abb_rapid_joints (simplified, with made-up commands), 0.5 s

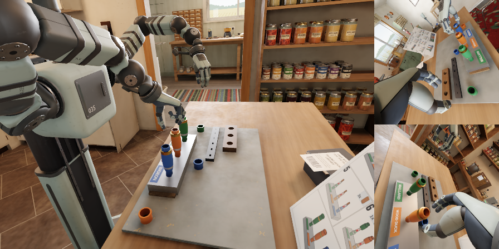R joints 132 29 71 134 49 5 -26, 383 -14 173, 0 0 -100, 72 70 0, 39, tips 13 13 105, 20 65 105, 6 65 106, -8 34 55. L joints 168 60 21 114 40 -35 -87, 435 276 218, 0 1 -100, -56 83 0, 39, tips 12 -13 105, 20 -65 106, 5 -65 105, -9 -34 55. Torso joints 727. Base. Camera 582 -566 460, -23 86 -45, 97 22 -8
T_ROB_R: MoveAbsJ [132.0,29.3,71.4,133.7,49.1,5.0,-26.4], v10, fine, tool0;
T_ROB_R: g_MoveTo 39.2;
T_ROB_R: Set_thumb [12.8,13.5,104.8];
T_ROB_R: Set_index [20.3,65.2,105.2];
T_ROB_R: Set_middle [5.6,65.4,105.6];
T_ROB_R: Set_ring [-8.3,33.9,55.2];
T_ROB_L: MoveAbsJ [168.0,59.8,21.4,114.0,40.1,-35.3,-87.0], v10, fine, tool0;
T_ROB_L: g_MoveTo 39.3;
T_ROB_L: Set_thumb [12.2,-13.1,104.5];
T_ROB_L: Set_index [20.4,-64.8,105.6];
T_ROB_L: Set_middle [5.3,-65.2,105.3];
T_ROB_L: Set_ring [-8.6,-33.8,55.3];
Set_torso [727.5];
Set_base [0.0,0.0,0.0];

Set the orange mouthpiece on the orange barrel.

T_ROB_R: MoveAbsJ [135.0,61.9,63.9,136.6,48.4,-12.6,-65.8], v300, fine, tool0;
T_ROB_R: Set_thumb [12.7,13.7,104.8];
T_ROB_R: Set_index [20.3,65.4,105.3];
T_ROB_R: Set_middle [5.5,66.0,105.5];
T_ROB_R: Set_ring [-8.3,33.9,55.3];
T_ROB_L: MoveAbsJ [168.0,59.8,21.3,113.9,40.1,-35.5,-87.1], v10, fine, tool0;
T_ROB_L: g_MoveTo 38.9;
T_ROB_L: Set_thumb [12.3,-13.6,104.5];
T_ROB_L: Set_index [20.4,-64.1,105.6];
T_ROB_L: Set_middle [5.3,-64.9,105.3];
T_ROB_L: Set_ring [-8.6,-33.8,54.8];
Set_base [-0.1,0.1,0.0];
